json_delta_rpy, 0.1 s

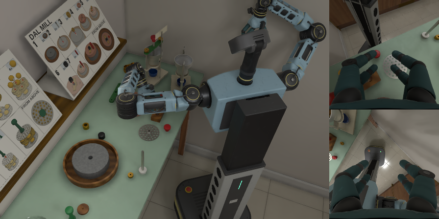R 342 -180 421, 0 1 -100, 9 -100 -1, 65, tips 19 -41 131, 19 41 131, -19 40 131, -19 -41 131. L 238 348 140, -65 -32 -69, -43 90 -2, 31, tips 18 24 131, 19 -24 131, -19 -23 131, -19 23 131. Base. Camera -866 666 1386, 64 -22 -73, -27 -96 4

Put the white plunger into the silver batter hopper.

{"right": {"position": {"x": -0.3, "y": 0.4, "z": 0.1}}, "left": {"position": {"x": -14.6, "y": 14.8, "z": 2.5}, "rotation": {"roll": -0.9, "pitch": 1.2, "yaw": 7.8}}}
